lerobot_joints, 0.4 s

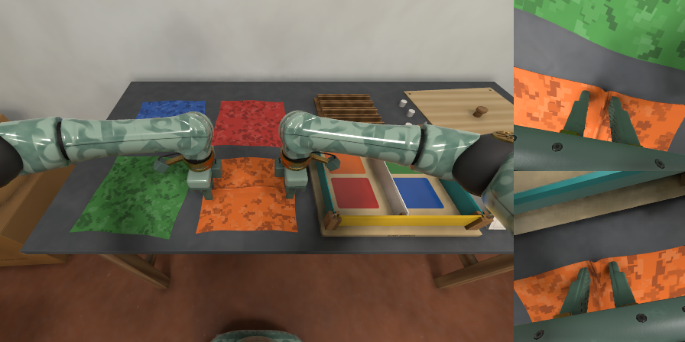R joints 81 24 -92 90 103 -98 8, 491 -89 14, 0 -1 -100, -100 -1 0, 26. L joints 87 30 -99 95 104 -90 5, 488 129 14, 0 0 -100, 100 1 0, 27. Torso joints 289. Base. Head 0 52. Camera 161 0 517, 62 0 -79, 0 -100 0
{"right_j1.pos": 81.3, "right_j2.pos": 23.5, "right_j3.pos": -92.0, "right_j4.pos": 90.3, "right_j5.pos": 102.9, "right_j6.pos": -98.1, "right_j7.pos": 7.9, "right_grip.pos": 24, "left_j1.pos": 86.7, "left_j2.pos": 30.1, "left_j3.pos": -99.5, "left_j4.pos": 94.7, "left_j5.pos": 103.8, "left_j6.pos": -90.0, "left_j7.pos": 4.6, "left_grip.pos": 24, "t1.pos": 289.0, "forward.pos": 0.0, "left.pos": 0.0, "turn_left.pos": 0.0, "pan.pos": -0.1, "tilt.pos": 51.9}

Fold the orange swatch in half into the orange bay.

{"right_j1.pos": 81.2, "right_j2.pos": 23.4, "right_j3.pos": -92.0, "right_j4.pos": 90.1, "right_j5.pos": 102.8, "right_j6.pos": -98.0, "right_j7.pos": 7.8, "right_grip.pos": 12, "left_j1.pos": 86.5, "left_j2.pos": 30.1, "left_j3.pos": -99.5, "left_j4.pos": 94.5, "left_j5.pos": 103.7, "left_j6.pos": -89.8, "left_j7.pos": 4.3, "left_grip.pos": 13, "t1.pos": 288.8, "forward.pos": 0.0, "left.pos": 0.0, "turn_left.pos": 0.0, "pan.pos": 0.0, "tilt.pos": 51.9}
